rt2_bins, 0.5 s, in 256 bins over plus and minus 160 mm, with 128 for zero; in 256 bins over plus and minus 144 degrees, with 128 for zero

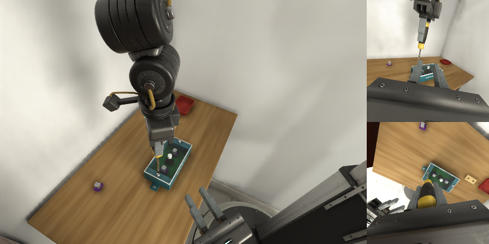R 436 -193 942, 0 0 -100, 12 -99 0, 29. L 354 -74 895, 35 -94 0, -94 -35 0, 28. Camera 450 83 1326, -17 -66 -73, -98 15 10

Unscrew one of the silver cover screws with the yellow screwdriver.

0 126 126 128 128 128 71 255 128 128 128 128 128 128 191
